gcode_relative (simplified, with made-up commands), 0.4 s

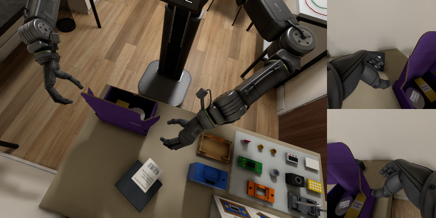R 660 -158 167, 0 77 -64, 100 0 0, 47, tips 13 9 105, 18 69 105, 3 69 105, -11 69 102, -23 71 91. L 653 176 168, 3 -71 -70, -100 -5 0, 47, tips 13 -10 105, 18 -69 105, 4 -69 105, -10 -69 102, -24 -71 92. Base. Camera 796 167 653, -40 -6 -92, -38 92 10

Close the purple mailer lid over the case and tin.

T1 G91 G1 X0.8 Y-5.1 Z0.3 A0.4 B0.0 C1.7 S47.1
T2 G91 G1 X-9.4 Y-6.0 Z0.7 A-0.3 B-0.1 C1.5 S47.1
